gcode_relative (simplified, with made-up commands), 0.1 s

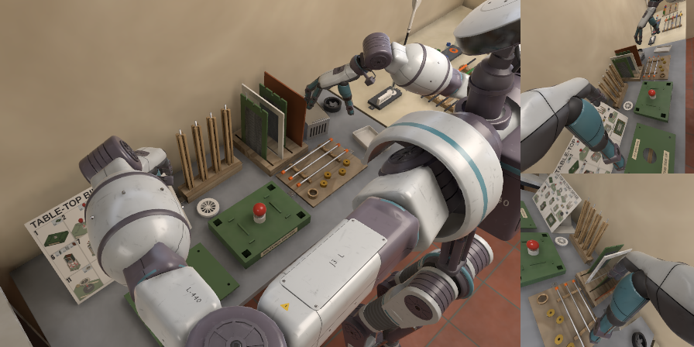R 524 -165 262, -1 -1 -100, 85 53 -1, 119, tips 21 -13 152, 30 125 155, 6 130 155. L 458 518 428, 0 0 -100, -71 70 0, 119, tips 22 14 152, 30 -130 154, 6 -130 154. Base. Camera -192 769 1241, 50 -43 -75, -66 -75 0

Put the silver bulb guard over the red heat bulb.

T1 G91 G1 X23.2 Y-15.8 Z5.7 A-0.1 B-0.1 C2.9 S118.8
